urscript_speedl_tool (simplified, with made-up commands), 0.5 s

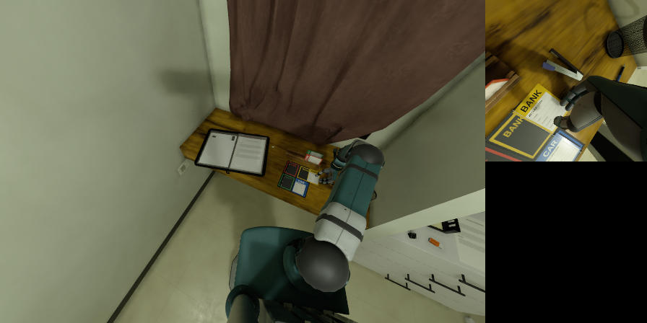R 483 898 496, -63 76 13, 64 61 -46, 24, tips 15 27 125, 21 66 126, 4 66 125. Base. Camera 1734, 0 82 57, 100 0 0

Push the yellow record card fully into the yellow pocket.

speedl(in_tool([0.025, 0.024, 0.004, 0.01, 0.00, 0.00]), a=5)
rq_move(192)
set_thumb([0.000, 0.000, 0.000])
set_index([0.000, 0.000, 0.000])
set_middle([0.000, 0.000, 0.000])
set_base([0.000, 0.000, 0.000])
